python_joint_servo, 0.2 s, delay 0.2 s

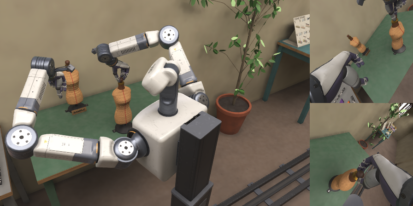R joints 138 12 -127 88 116 -104 140, 524 -137 1143, 0 0 -100, 6 -100 0, 18, tips 9 30 124, 25 61 124, 8 65 126, -10 42 56, -22 41 51. L joints 118 53 -87 97 106 -76 8, 540 200 1202, 0 0 -100, -77 64 0, 41, tips 15 -19 124, 24 -75 126, 7 -75 125, -10 -41 66, -21 -39 60. Torso joints 663. Base. Camera -481 627 1889, 56 -58 -59, -71 -70 1
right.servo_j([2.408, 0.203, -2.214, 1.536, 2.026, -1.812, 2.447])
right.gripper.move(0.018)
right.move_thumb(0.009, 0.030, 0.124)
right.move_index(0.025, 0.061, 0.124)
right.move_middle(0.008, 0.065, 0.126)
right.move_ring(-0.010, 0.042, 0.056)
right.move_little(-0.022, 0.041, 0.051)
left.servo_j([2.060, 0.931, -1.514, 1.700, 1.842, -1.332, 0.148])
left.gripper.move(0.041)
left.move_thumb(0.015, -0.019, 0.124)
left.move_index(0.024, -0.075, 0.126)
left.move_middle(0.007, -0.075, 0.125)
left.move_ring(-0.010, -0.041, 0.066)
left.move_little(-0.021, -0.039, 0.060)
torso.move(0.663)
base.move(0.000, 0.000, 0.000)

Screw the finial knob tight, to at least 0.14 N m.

right.servo_j([2.387, 0.173, -2.233, 1.463, 2.105, -1.873, 2.571])
right.gripper.move(0.003)
right.move_thumb(0.023, 0.065, 0.108)
right.move_index(0.022, 0.048, 0.119)
right.move_middle(0.005, 0.044, 0.116)
right.move_little(-0.022, 0.041, 0.052)
left.servo_j([2.062, 0.933, -1.513, 1.704, 1.843, -1.332, 0.150])
